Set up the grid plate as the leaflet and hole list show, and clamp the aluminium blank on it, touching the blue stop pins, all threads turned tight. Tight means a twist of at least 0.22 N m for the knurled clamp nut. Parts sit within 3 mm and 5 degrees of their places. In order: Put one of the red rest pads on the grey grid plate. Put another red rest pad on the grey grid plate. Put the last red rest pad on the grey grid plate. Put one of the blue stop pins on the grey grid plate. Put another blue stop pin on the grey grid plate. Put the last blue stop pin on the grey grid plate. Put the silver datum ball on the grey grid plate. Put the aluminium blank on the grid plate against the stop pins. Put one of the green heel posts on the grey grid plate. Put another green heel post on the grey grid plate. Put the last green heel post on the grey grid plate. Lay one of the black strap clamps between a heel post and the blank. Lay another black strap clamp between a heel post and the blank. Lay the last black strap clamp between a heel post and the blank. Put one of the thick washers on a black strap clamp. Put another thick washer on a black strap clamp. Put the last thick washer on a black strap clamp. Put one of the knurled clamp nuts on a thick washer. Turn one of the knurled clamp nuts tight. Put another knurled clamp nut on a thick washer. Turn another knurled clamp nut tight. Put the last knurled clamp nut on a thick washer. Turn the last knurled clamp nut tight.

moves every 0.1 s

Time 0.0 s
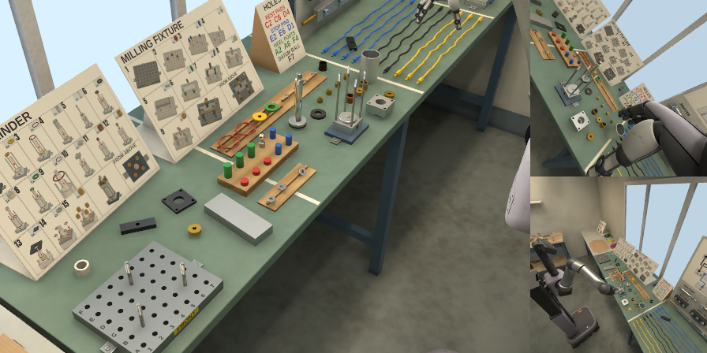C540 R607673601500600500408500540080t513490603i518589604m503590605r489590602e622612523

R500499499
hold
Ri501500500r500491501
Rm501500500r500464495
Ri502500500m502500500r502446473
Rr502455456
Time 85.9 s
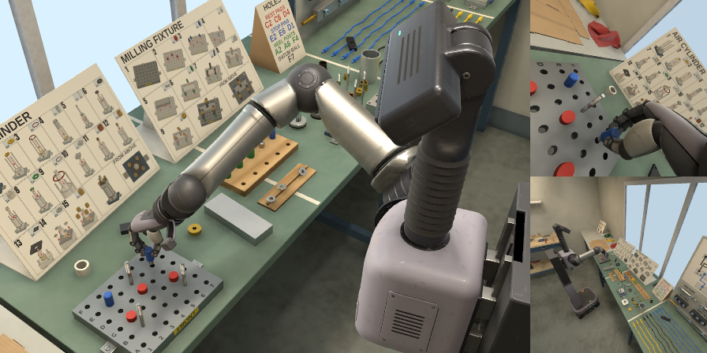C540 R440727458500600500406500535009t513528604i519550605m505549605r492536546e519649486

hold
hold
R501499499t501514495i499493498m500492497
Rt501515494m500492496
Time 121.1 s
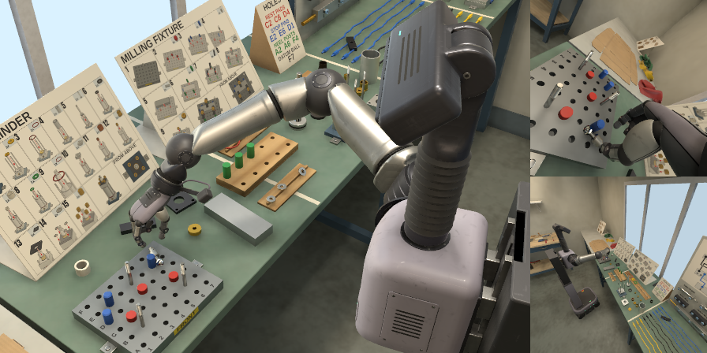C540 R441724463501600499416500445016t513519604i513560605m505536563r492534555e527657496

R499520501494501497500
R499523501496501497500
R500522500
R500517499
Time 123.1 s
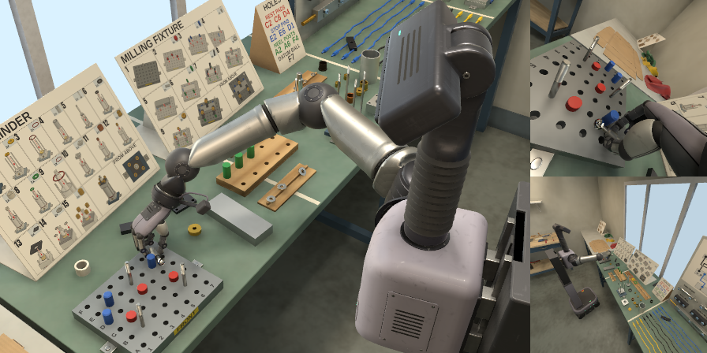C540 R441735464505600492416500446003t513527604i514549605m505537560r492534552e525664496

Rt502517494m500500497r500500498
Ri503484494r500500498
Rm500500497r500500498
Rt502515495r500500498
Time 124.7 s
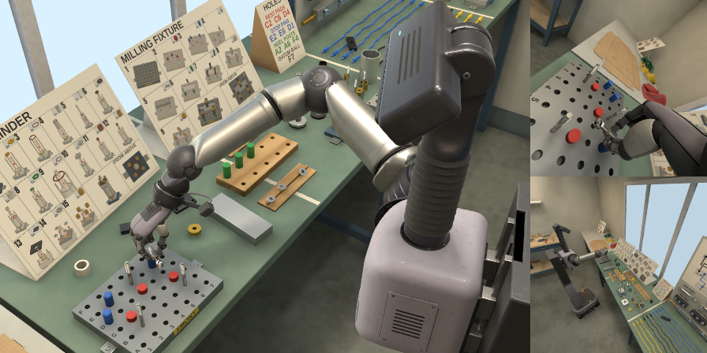C540 R443725452502600498416500447004t514527604i514549605m505538553r492536547e526654494

R509507461503500502500
R509509465
R508511470
R506511477
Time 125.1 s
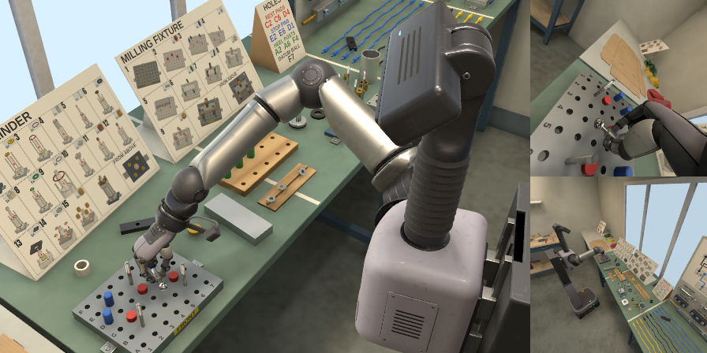C540 R446728441500600500415500447004t514527604i514549605m505538553r492536547e522647487

R504510484
R502507490
R501503495
hold
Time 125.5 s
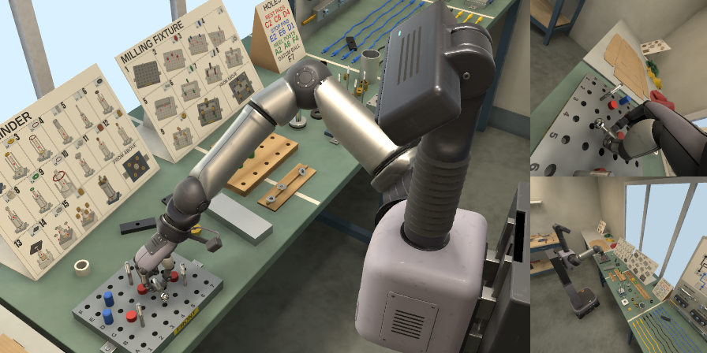C540 R447730438500600500415500447004t514527604i514549605m505538553r492536547e519645484

hold
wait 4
Re502507506
Re504516512
Re506524517
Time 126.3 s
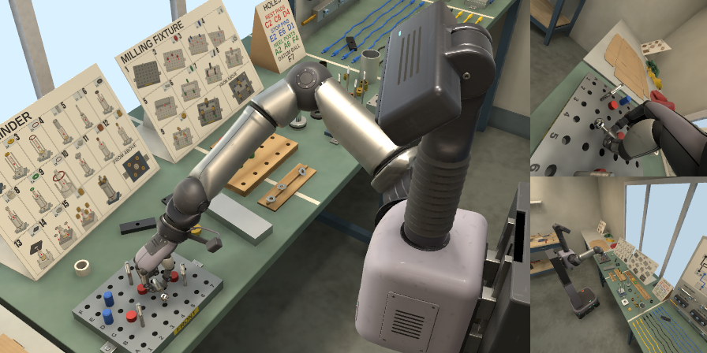C540 R447730438500600500416500446004t514527604i514549605m505538553r492536547e519647485

R500499499e507528518
Re507532518
Re506527514
hold
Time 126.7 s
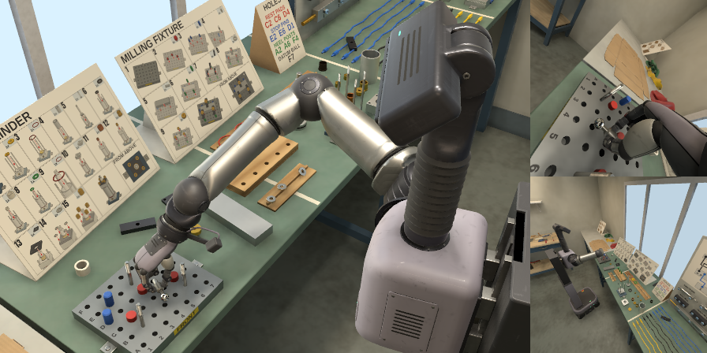C540 R447730438500600500415500447004t514527604i514549605m505538553r492536547e521657491

hold
hold
R501499499
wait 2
R501501499499502500500
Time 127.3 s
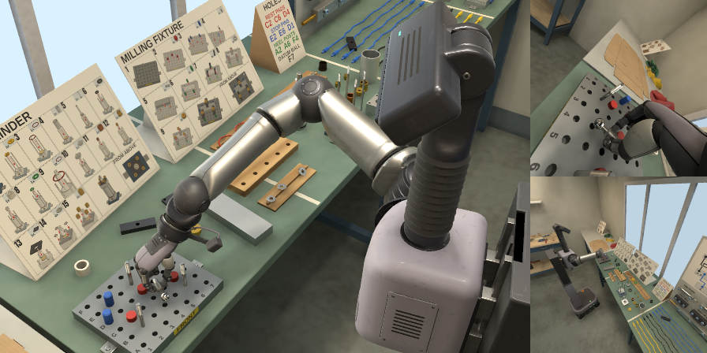C540 R447730438500600500415500447004t514527604i514549605m505538553r492536547e522658492

R501502499499504499500
R501505500498508498500
R501507500497510498500
R501508500497509499500
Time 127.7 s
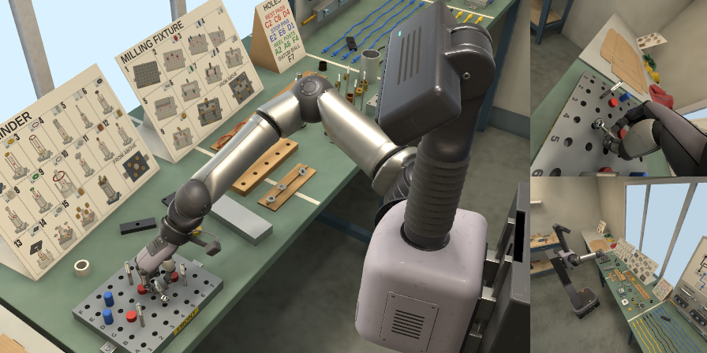C540 R447732439502600497411500454004t514527604i514549605m505538553r492536547e522658492

R501508500498507499500
R501506500
R501504499t501513496i501488496
R500502499t500505499i500496499
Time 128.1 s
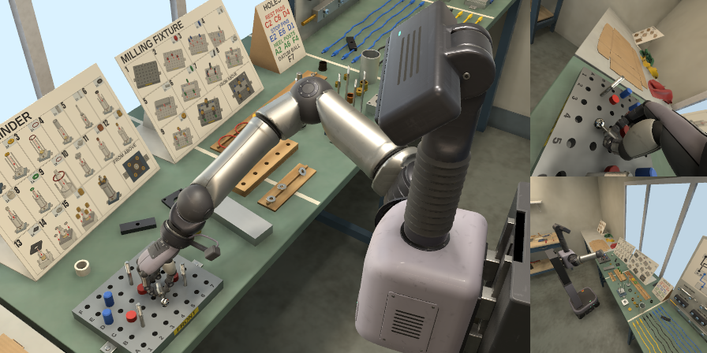C540 R447734439502600496409500458004t514527604i513550605m505538553r492536547e521659492

Rt500499500i500501500
Rt500498500i500502500
Rt500497500i500503500
Rt500496500i500504500
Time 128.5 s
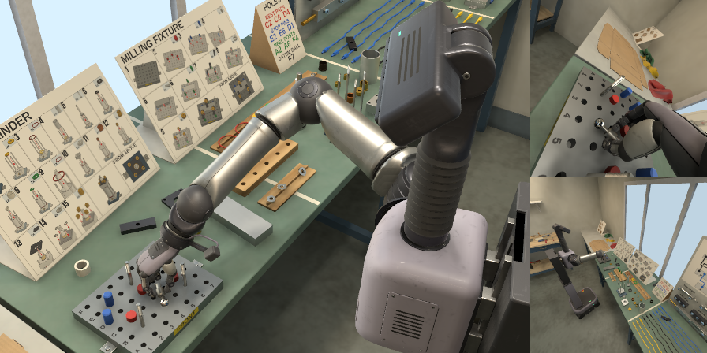C540 R447735439502600496409500458008t513524604i513553606m505538553r492536547e521659492

Rt500495500i500506500m500498503r500499504
Rm500499503
Rm500499507r500499504
Rm500499506r500499504
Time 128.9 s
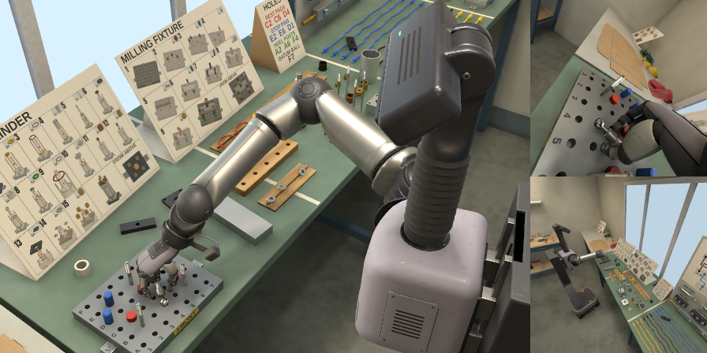C540 R447735439502600496409500458014t513520604i513558606m505536558r492535551e521659492

Rm500500505r500499504
R501499498502500501500t499500500m500501503
R502497497505500502500m500500502
R502496496510500505500m500500501r500500501
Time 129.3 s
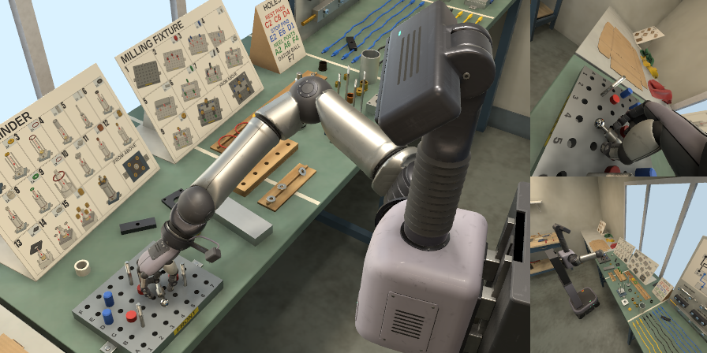C540 R448734439500600501409500458015t512520604i513558606m505536562r492534555e521657491

R502496495515500506500m500500501
R502497495518500508500
R501498495519500508500
R501498496519500509500
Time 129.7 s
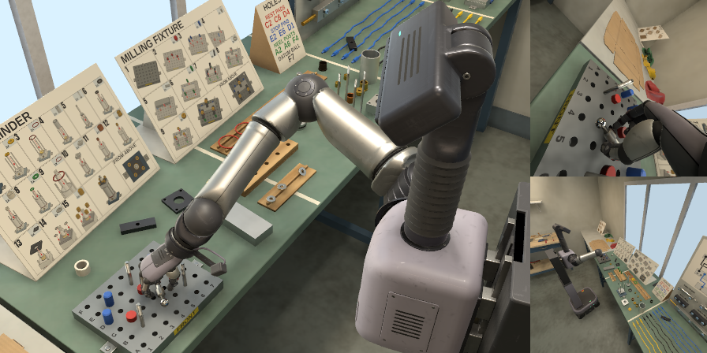C540 R448734438491597521409501459015t512520604i513558606m506536562r492534555e518655487

R501499496519500509500
R502499496519500509500e488501488
R502500496519500508500e487501487
R502500496519500508500
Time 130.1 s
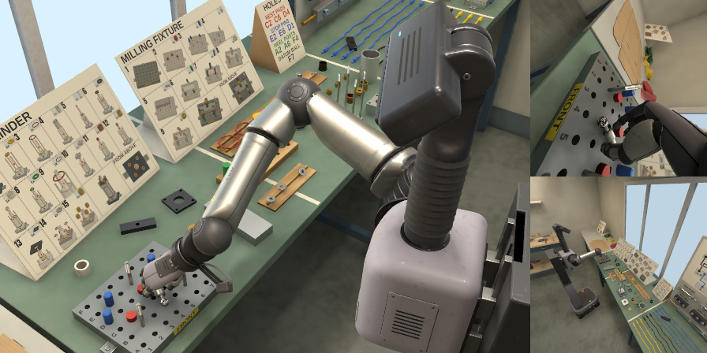C540 R448733438483590539409500459015t512520604i513558606m506536562r492534555e515655485

R501500496520500509500
R501500496519500509500
R501500496518500508500
R501500497514500506500
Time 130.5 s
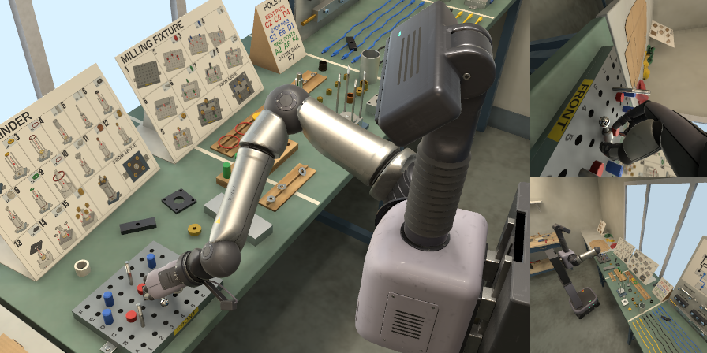C540 R448733437474578557409500459015t512520604i513558606m506536562r492534555e510655478

R501500498510500504500
hold
R501500499503500501500
hold
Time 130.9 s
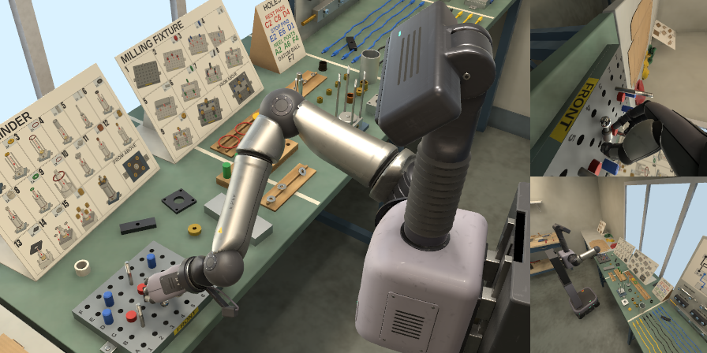C540 R448733437472573562409500459015t512520604i513558606m506536562r492534555e508655475

hold
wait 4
R501501499500499500500
R501502499
R501504499500498500500
